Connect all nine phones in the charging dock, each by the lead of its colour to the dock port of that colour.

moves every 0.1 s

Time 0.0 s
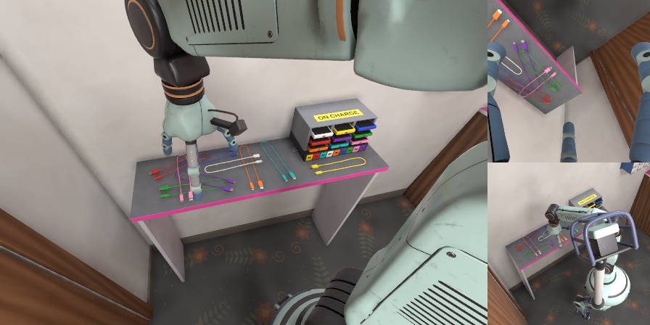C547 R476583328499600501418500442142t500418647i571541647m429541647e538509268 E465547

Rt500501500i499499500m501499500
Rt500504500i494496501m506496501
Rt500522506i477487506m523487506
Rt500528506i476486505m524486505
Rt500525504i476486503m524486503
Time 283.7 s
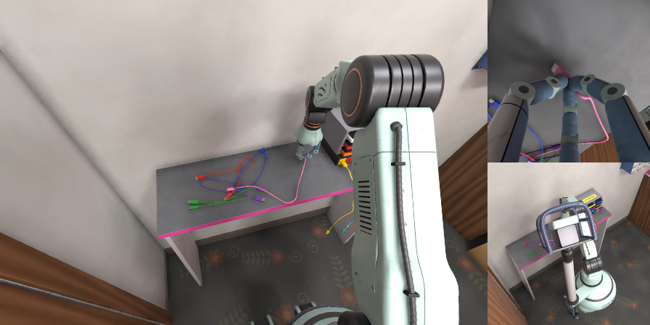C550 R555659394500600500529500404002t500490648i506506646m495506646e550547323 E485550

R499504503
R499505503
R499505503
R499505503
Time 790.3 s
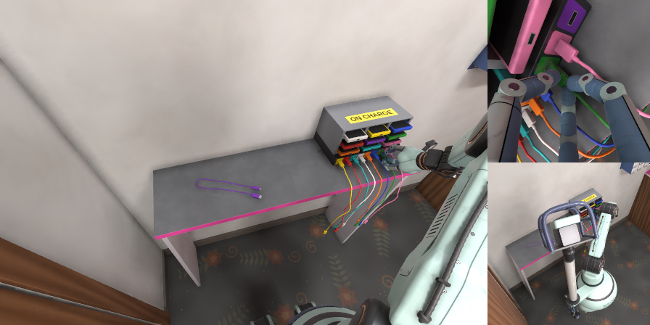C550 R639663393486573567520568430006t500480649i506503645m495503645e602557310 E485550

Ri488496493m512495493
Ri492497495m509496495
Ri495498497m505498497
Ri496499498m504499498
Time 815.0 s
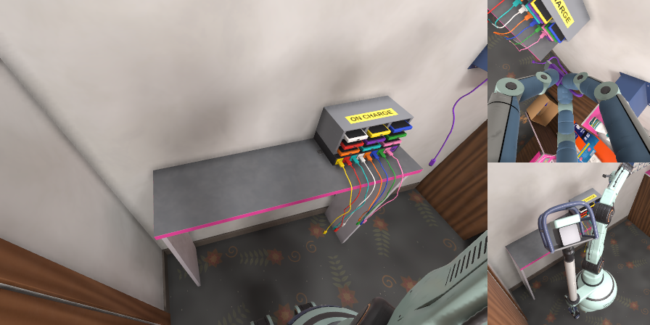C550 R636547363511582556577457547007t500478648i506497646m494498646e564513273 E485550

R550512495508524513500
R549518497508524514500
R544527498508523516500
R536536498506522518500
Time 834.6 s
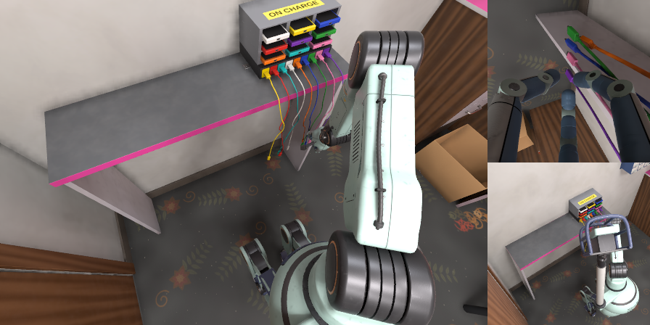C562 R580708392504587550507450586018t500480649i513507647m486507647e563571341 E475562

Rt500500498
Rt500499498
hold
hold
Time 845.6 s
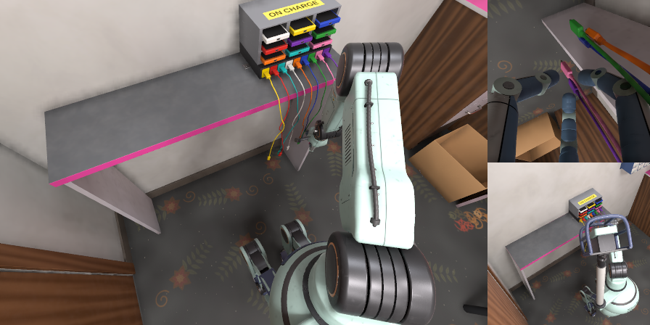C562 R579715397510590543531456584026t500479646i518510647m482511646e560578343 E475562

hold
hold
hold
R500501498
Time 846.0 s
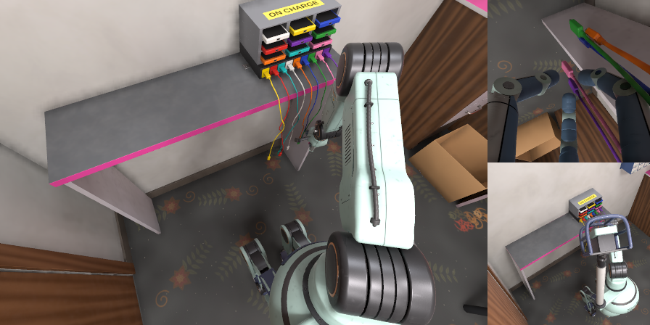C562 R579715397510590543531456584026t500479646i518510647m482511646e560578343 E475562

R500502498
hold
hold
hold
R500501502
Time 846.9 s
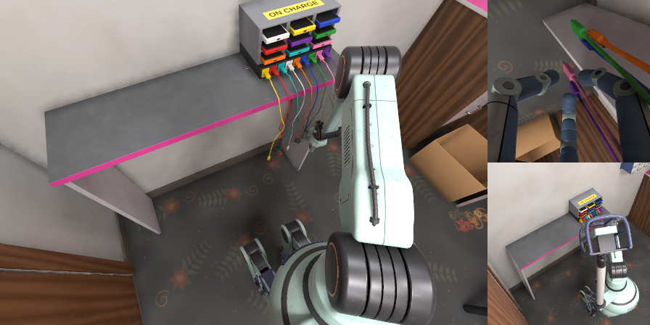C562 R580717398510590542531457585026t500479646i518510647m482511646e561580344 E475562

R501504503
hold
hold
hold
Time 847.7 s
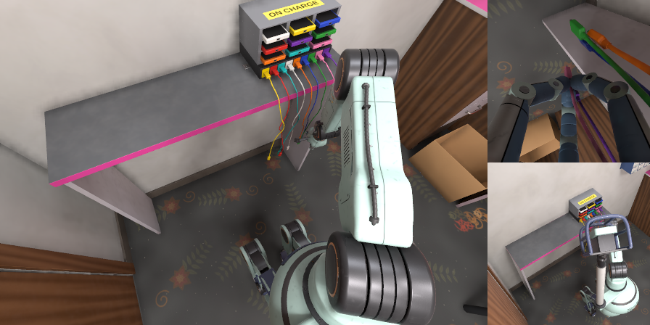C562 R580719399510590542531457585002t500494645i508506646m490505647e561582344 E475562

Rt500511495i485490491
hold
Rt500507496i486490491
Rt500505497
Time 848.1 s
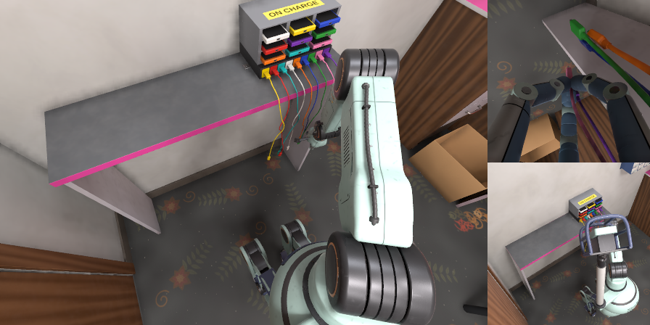C562 R580719399510590542531457585001t500495645i508506646m491506647e561582344 E475562

hold
Rt500505497
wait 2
Rt500485501i510506499m491505499
hold
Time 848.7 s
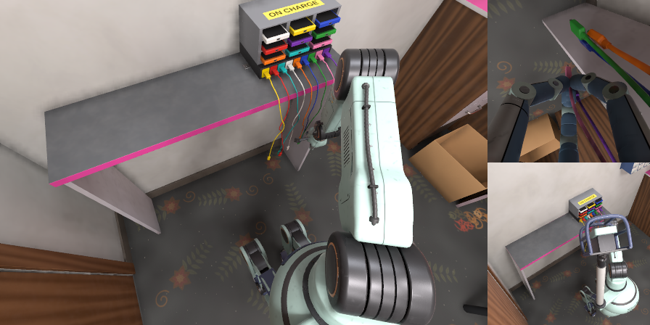C562 R580719399510590542531457585004t500492645i509505645m490506647e561581344 E475562

Rt500481502i509507499
Rt500493500i508505501
Rt500499500i503501502
Rt500503500
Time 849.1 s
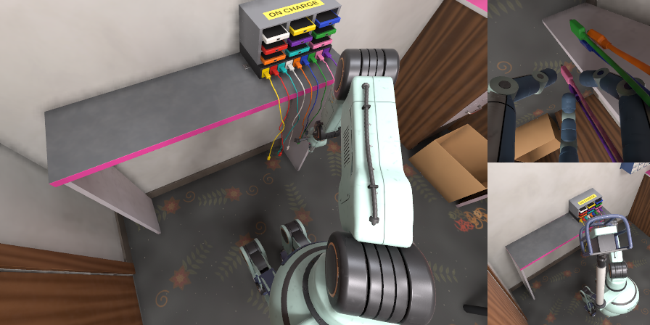C562 R580719399510590542531457585029t500476646i519512645m482510646e561582344 E475562

Ri499499501
hold
Rt500501500i499499500
hold
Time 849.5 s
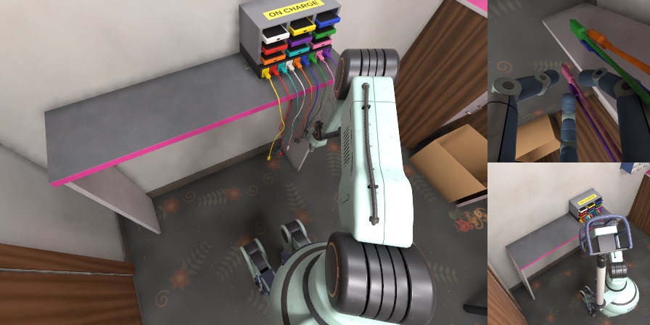C562 R580719399510590542531457585026t500479647i518511646m482510646e561582344 E475562

hold
hold
hold
R501496491496502502500
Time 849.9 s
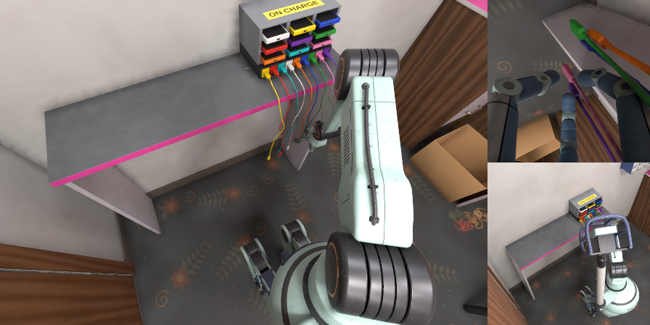C562 R580718398510591541532458585026t500479647i518511646m482510646e561581344 E475562

R501492482493502503500
R502491479491502502500
R503491481491502500500
R504492481491502498500
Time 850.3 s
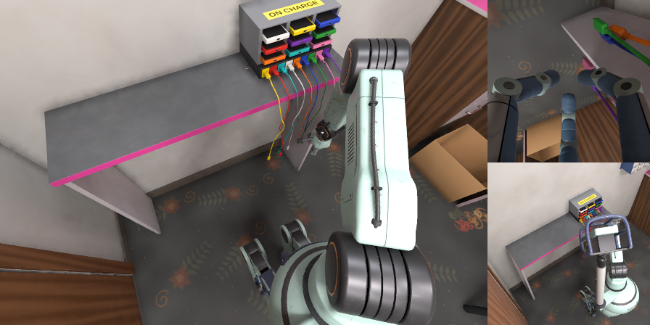C562 R581715389509595529535469588026t500479647i518511646m482510646e561575343 E475562

R504493483492502496500
R504494483493502494500
R505495484495501493500
R504495485498500493500
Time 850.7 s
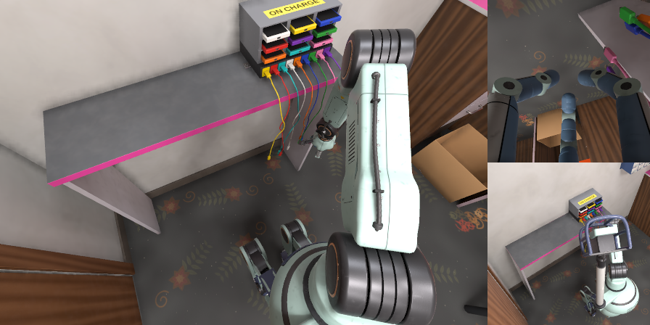C562 R584710382518596520535475590026t500479647i518511646m482510646e560569341 E475562

R503495485500500493500e493492500
R500492488503499493500e493490502
R496492495506498495500
R492497502509497497500
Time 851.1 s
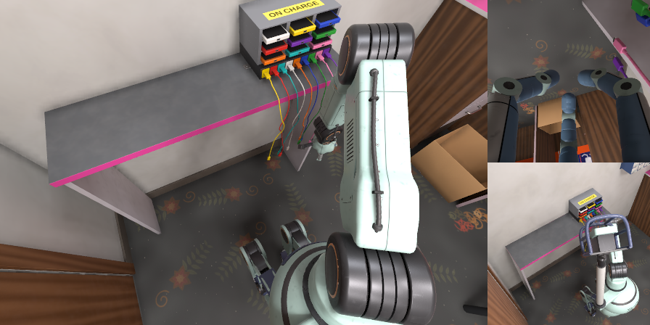C562 R584709378525594523531469590026t500479647i518511646m482510646e557567341 E475562

R491493511512497500500
R492493519513498504500
R493498523512498508500
R491502523509499507500
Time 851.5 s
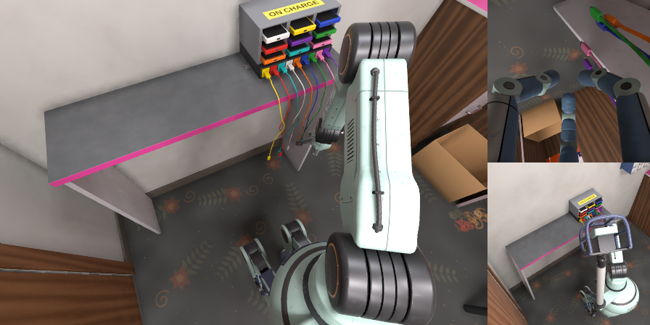C562 R580706387518590540531456584026t500479647i518511646m482510646e557567341 E475562

R490504522504500504500
R493504515
R497502507
R499501501501499500500
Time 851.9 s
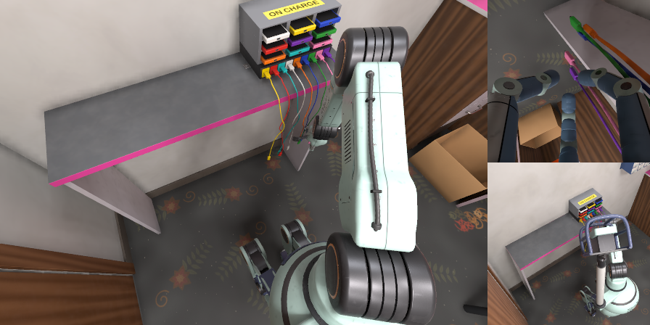C562 R577708393516589542532455583026t500479647i518511646m482510646e556570342 E475562

hold
R500500500500500500500
hold
hold
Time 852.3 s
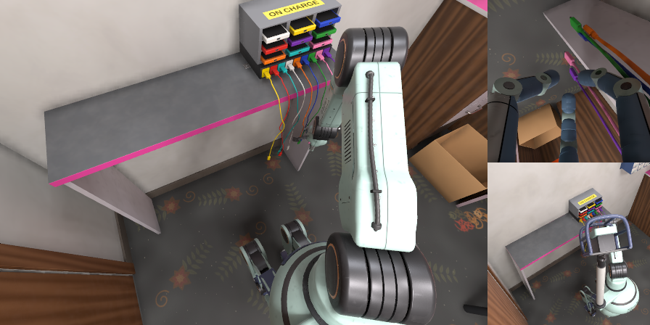C562 R577708393516589543532455583026t500479647i518511646m482510646e556570342 E475562

R499500497
R499500494
R499500496
hold
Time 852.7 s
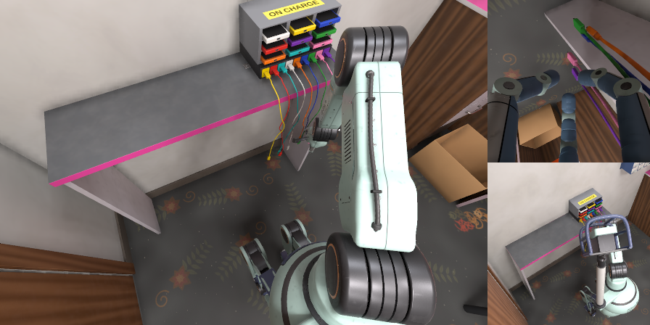C562 R577708391516589543532454583026t500479647i518511646m482510646e556569342 E475562

R500500499
hold
R500502500
R500510503
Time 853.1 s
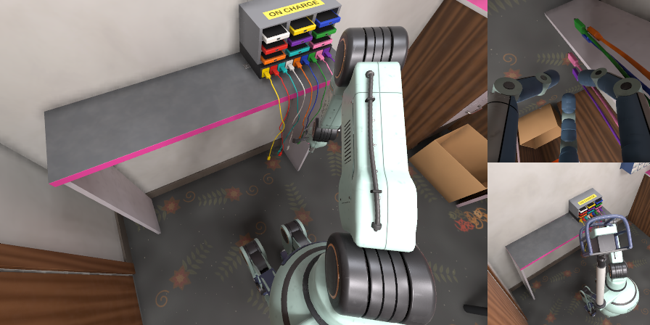C562 R577708391516589543532455583026t500479647i518511646m482510646e556570342 E475562

R501519506500501500500
R501524508
R502523508500501501500
R504518510
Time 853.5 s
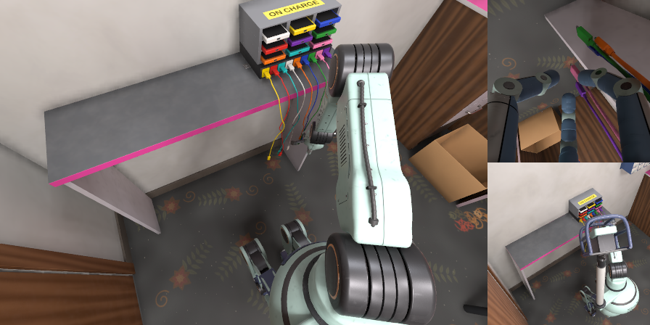C562 R578718395516589542533455583026t500479647i518511646m482510646e557579344 E475562

R505512513
R504508512
R503505508
R502503504
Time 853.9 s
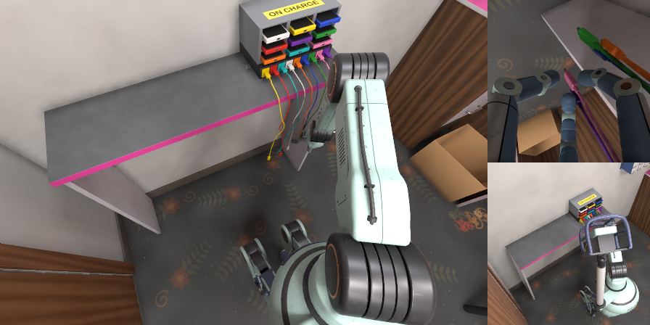C562 R579721399516589542533455583026t500479647i518511646m482510646e558584345 E475562

hold
hold
hold
hold
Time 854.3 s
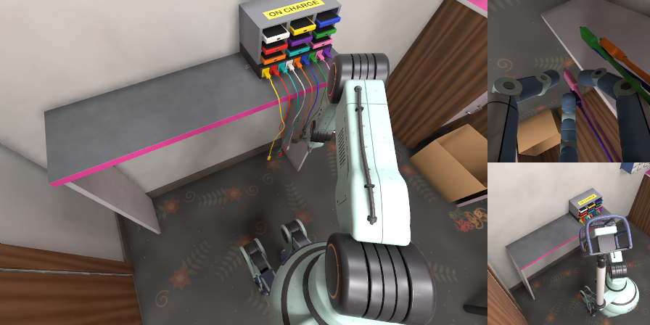C562 R579721399516589542533455583026t500479647i518511646m482510646e558585345 E475562

hold
hold
R500500501
R501500502
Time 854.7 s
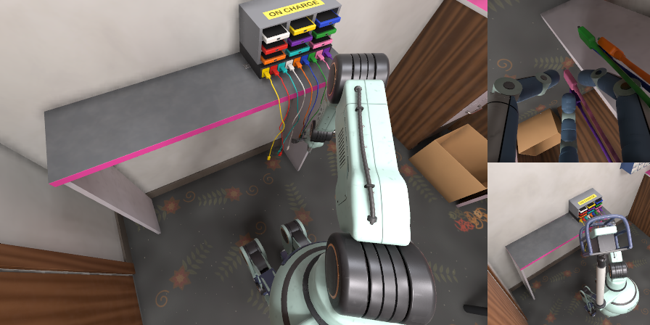C562 R580721399516589542533455583026t500479647i518511646m482510646e558585345 E475562

R501501503
R501501503
hold
hold
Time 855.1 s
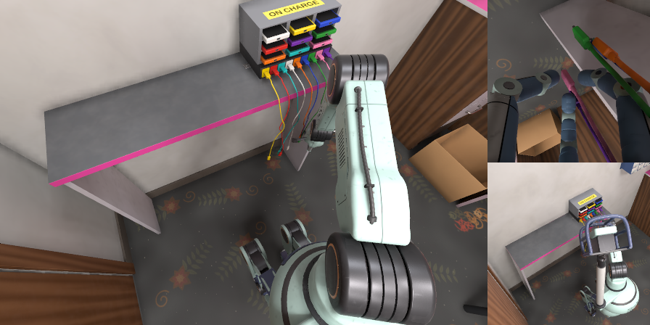C562 R580722400516589542533455583026t500479647i518511646m482510646e558585345 E475562

hold
Rt500518497i487492497m510495500
Rt500520496i486492496
Ri486492495
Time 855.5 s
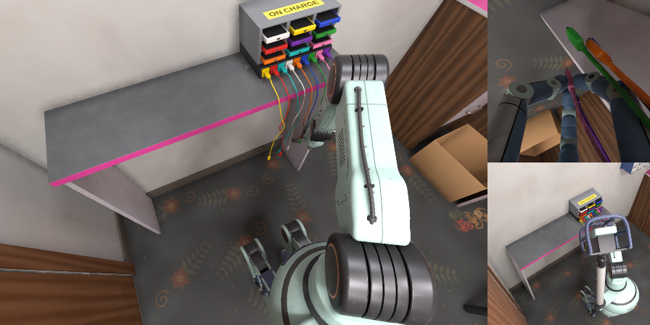C562 R580722400516589542533455583006t500492645i510508646m489507647e558585345 E475562

Rt500514495i486490494
Rt500518491i486488493m501499500
Rt500520489m502498500
Rt500518489i488486492m503496499
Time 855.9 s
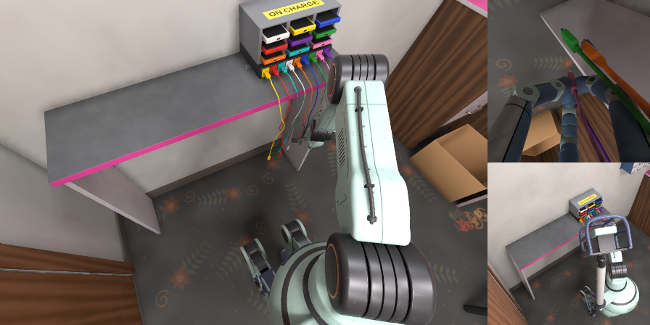C562 R580722400516589542533455583004t500497645i508512647m490507648e558585345 E475562

Rt500516490i488483491m505494498
Rm506493496
hold
hold
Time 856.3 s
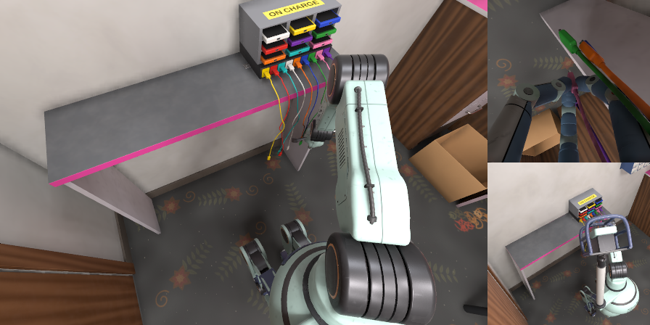C562 R580722400516589542533455583003t500496645i509511647m490506648e558585345 E475562

R504493491
R508484483
R509472480497502500500
R510462481493503500500
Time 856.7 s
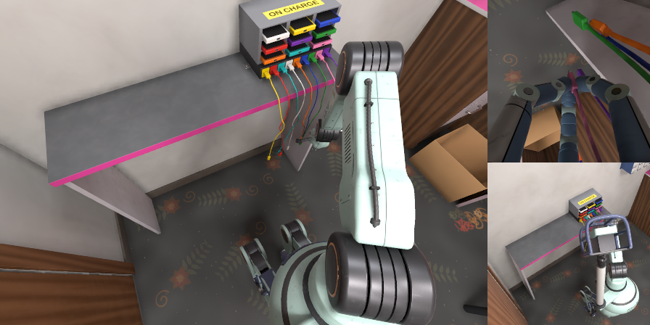C562 R583713393517590539535457583003t500496645i509511647m490505648e560577343 E475562

R509451484492503500500
R507444486491503501500
R505444490491503502500
R504447493492502502500
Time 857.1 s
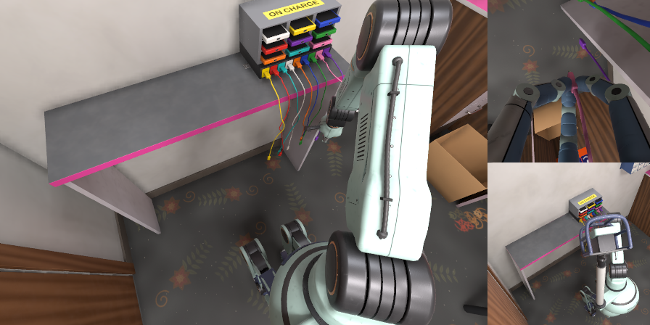C562 R586689388516595528539468586003t500496645i509511647m490505648e559556336 E475562

R504448494493502502500
R504442496493502503500
R503435498493501505500
R502433500493501506500
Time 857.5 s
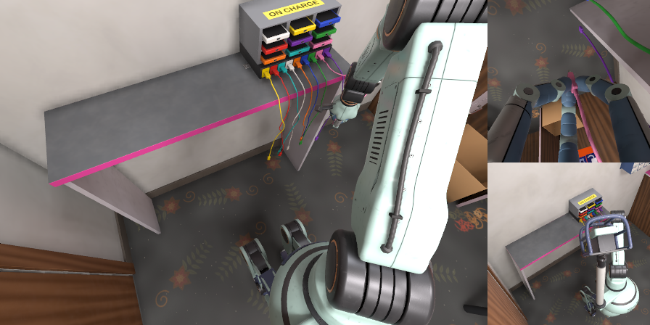C562 R587663385512598518542478588003t500496645i509511647m490505648e558538324 E475562

R501434502494500506500
R500435502495499507500
R500434503496499507500
R499434505498498507500
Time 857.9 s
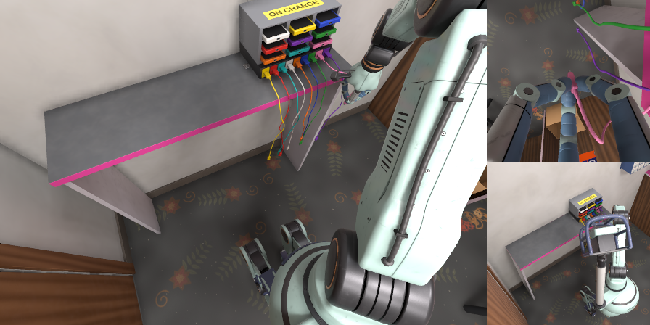C562 R587635386502599512542488590003t500496645i509511647m490505648e557527313 E475562

R499434507499497507500
R498434508501496506500
R498437507502496505500
R499441505502498503500
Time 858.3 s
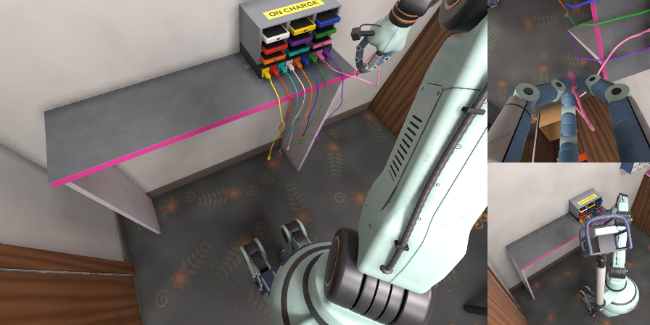C562 R586607388494599514538489592003t500496645i509511647m490505648e557520304 E475562

R499449503502503502500
R499459502501513504500
R500470502499525507500
R501480502497535510500
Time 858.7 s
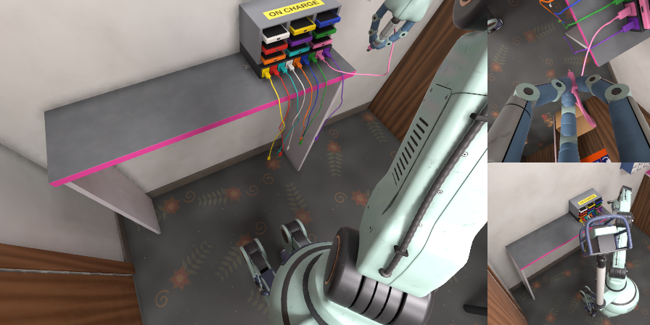C562 R585590389490598517562493578003t500496645i509511647m490505648e556518301 E475562

R500486502496541513500
R500489502494542513500
R500490503493543513500
R500490503493543514500
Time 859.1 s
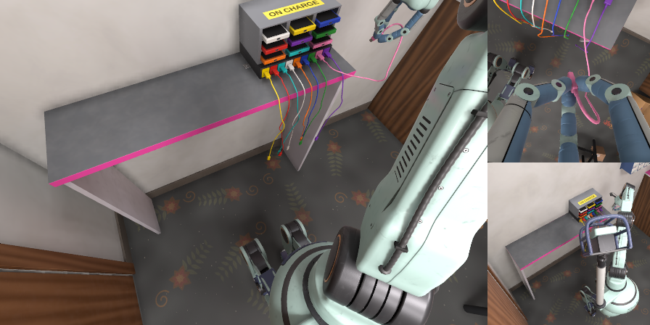C562 R585585390481597517596514524003t500496645i509511647m490505648e558519302 E475562

R500490502492542514500
R500490502490541514500
R500491502489541514500
R500491503489542514500
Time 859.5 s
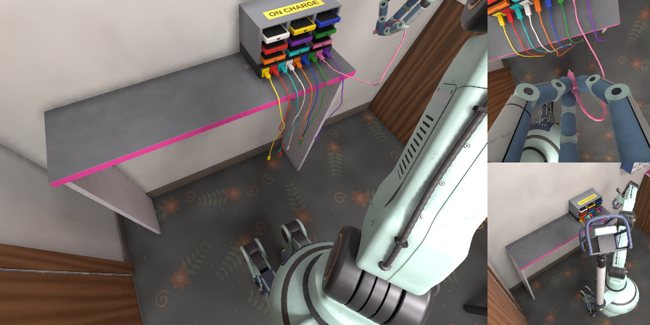C562 R585580391471594518586533461003t500496645i509511647m490505648e561520303 E475562

R500490503488541515500
R499490502486540515500
R500489503485540515500
R500488503485540515500
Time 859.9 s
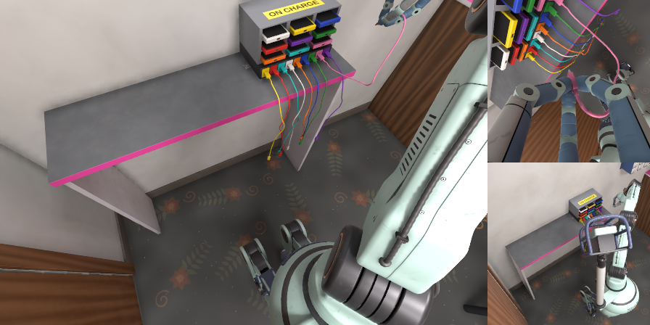C562 R584576392462590519538535414003t500496645i509511647m490505648e565522305 E475562

R499489505484539515500
R496489509484535514500
R495497512489527512500
R496517509500514509500
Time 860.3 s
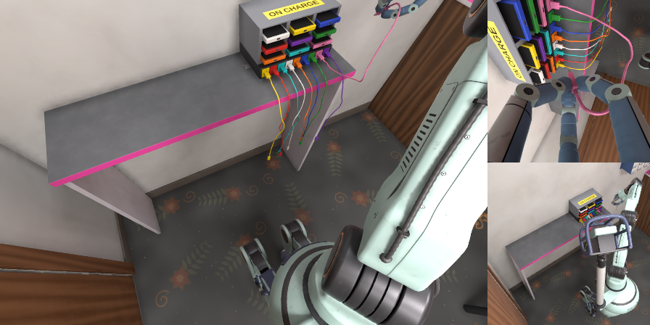C562 R582573396453586523490520403003t500496645i509511647m490505648e568525307 E475562

R497533506511504507500
R497540505519500507500
R497543504523500508500
R498542503524500509500
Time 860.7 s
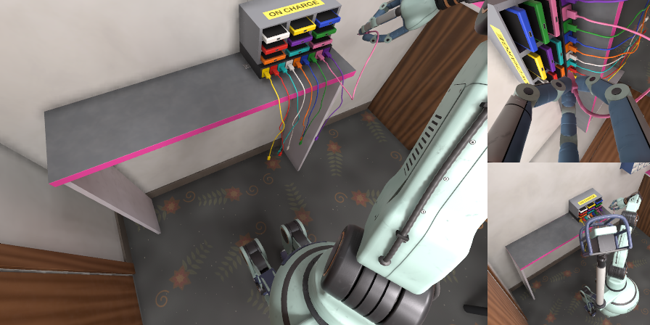C562 R581591399444569545485545412003t500496645i509511647m490505648e567522304 E475562

R500542502524500510500
R500541502523500510500
R497538508523500511500
R492531520523500512500
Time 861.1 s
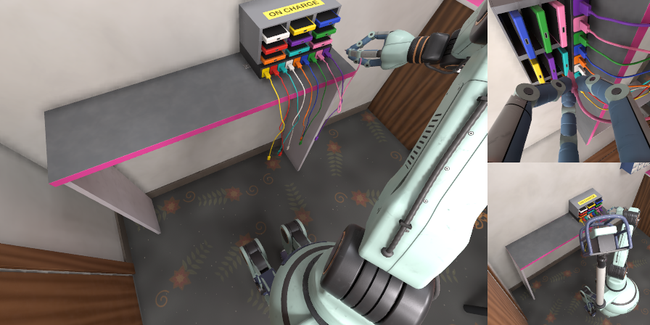C562 R579607403434539564475570432003t500496645i509511647m490505648e574528310 E475562

R488524529521500511500
R486516532515500508500
R486511530510500505500
R488507525
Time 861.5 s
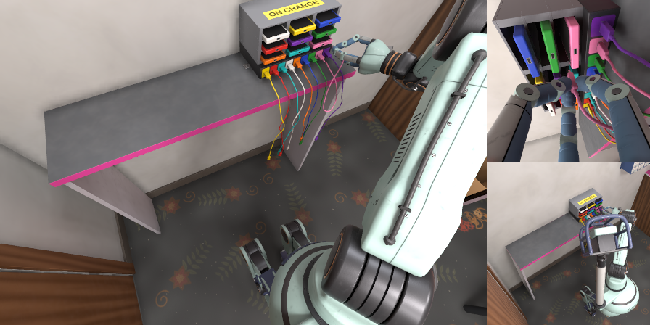C562 R573613416431519570468579447003t500496645i509511647m490505648e578542321 E475562

R492504517501500501500
R497501508
hold
hold
